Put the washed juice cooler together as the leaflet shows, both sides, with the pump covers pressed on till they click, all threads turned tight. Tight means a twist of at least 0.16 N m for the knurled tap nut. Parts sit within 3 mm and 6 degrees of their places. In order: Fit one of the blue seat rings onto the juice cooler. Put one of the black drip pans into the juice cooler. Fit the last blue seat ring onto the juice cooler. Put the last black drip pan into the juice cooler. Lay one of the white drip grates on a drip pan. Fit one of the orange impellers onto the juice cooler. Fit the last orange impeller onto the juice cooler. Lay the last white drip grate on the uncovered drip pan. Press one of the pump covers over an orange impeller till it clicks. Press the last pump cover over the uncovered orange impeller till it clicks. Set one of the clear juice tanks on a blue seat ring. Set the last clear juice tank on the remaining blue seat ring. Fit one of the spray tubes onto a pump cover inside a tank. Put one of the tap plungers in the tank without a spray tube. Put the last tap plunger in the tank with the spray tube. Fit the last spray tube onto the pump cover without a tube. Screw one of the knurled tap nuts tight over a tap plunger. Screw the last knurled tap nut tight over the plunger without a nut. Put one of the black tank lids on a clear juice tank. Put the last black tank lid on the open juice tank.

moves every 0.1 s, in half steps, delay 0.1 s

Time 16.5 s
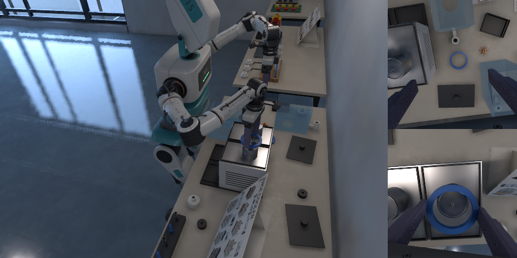C539 R547703474499600501449501414090e485653434 L574681548500600500531500595128e564625622

R500508500
R500518500
R498528501498500499500
R498532501
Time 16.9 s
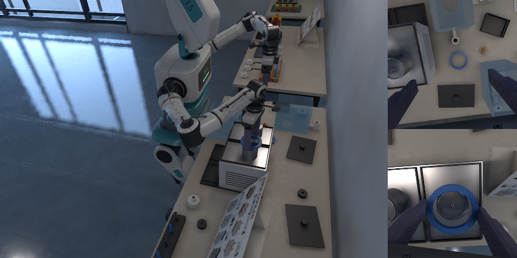C539 R547705474500600501449500414090e485654434 L574681548500600500531500595128e564625622

R500528500
R500524500
R500534500
R500546500
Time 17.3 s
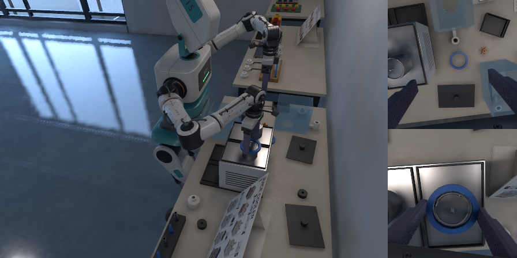C539 R546712474500600500449500414090e485656434 L574681548500600500531500595128e564625622

R500548500
R500544500e498512499
R500534500e498508499
R498524501e496504499
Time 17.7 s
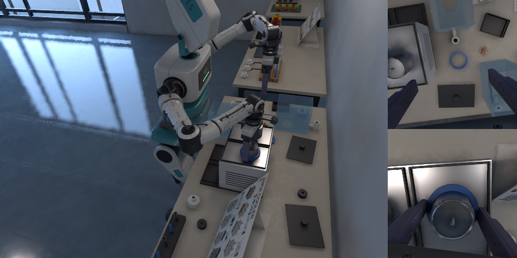C539 R546722474500600500449500414090e484660433 L574681548500600500531500595128e565625622

R500512500
hold
R500500500
hold
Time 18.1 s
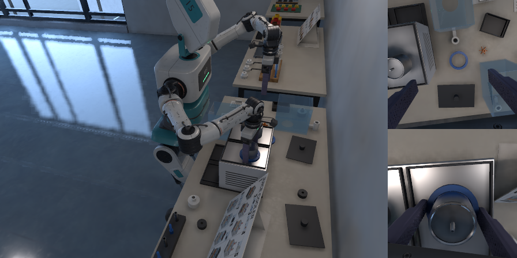C539 R546724474500600500449500414090e484660433 L574681548500600500531500595128e564625622

R500500500500500500510
R500500500500500500509
hold
hold
R500498500 L501502502
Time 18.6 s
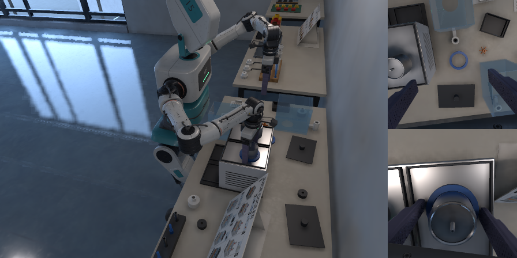C539 R546724474500600500449500414099e484660433 L574681548500600500531500595128e564625622

R500484500 L502510516500506500500
R500466500 L505522534499514498500
R501444498497496497500 L509538558499524498500
R501426496496492493500 L512550576499532498500
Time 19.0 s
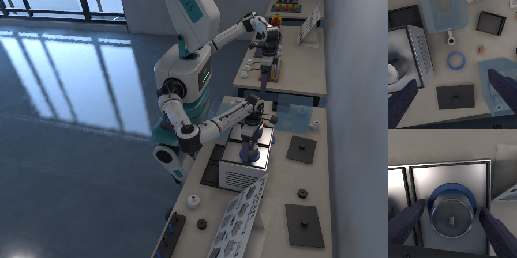C539 R546719474501600500449500414099e484659433 L575685554501600500538500592128e565627626

R499414490495490491500 L514556585499536498500e499538591
R498412484495490489500 L513558588499536498500e493538589
R492424471493492489500 L513560588499536498500e486544588
R487444458494492491500 L515560587500536500500e479548586
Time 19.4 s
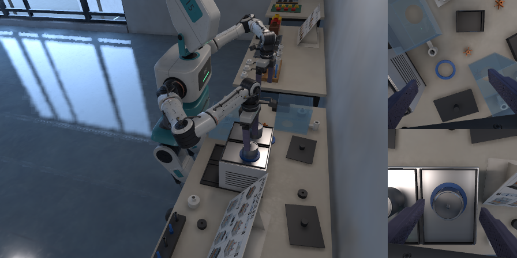C539 R546700471509600496456501410099e481653433 L578698572502600498562500578128e565635645

R487474460497494495500 L521558586500536500500e473546584
R489500468499496496500 L524560583499538498500e468542575
R493506483 L531562579499538498500
L541562576498536499500
